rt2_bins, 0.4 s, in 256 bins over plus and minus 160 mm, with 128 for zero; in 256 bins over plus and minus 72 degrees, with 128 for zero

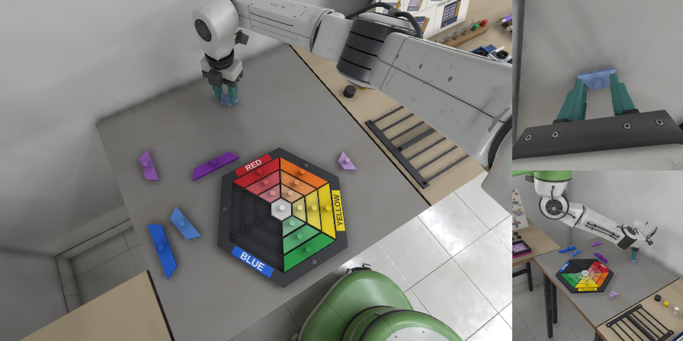R 898 -138 31, 0 0 -100, -94 -33 0, 38. Base. Head -45 66. Camera 484 153 608, 29 -29 -91, -71 -71 0

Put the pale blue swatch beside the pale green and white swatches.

0 128 128 124 128 128 128 255 128 128 128 128 128
